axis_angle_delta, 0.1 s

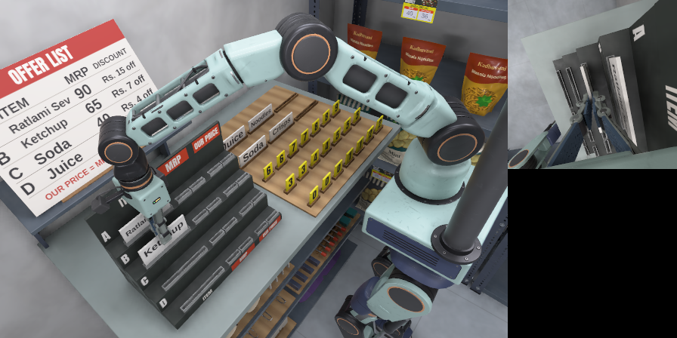R 430 478 180, 0 1 -100, 100 1 0, 4. Base. Camera -94 656 847, 52 -48 -70, -75 -66 -10

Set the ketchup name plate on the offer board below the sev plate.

position: 0.0 0.1 -0.7; rotation: -0.13 -0.92 0.37 0.1; gripper: 1.8
base: 0.0 0.0 0.0
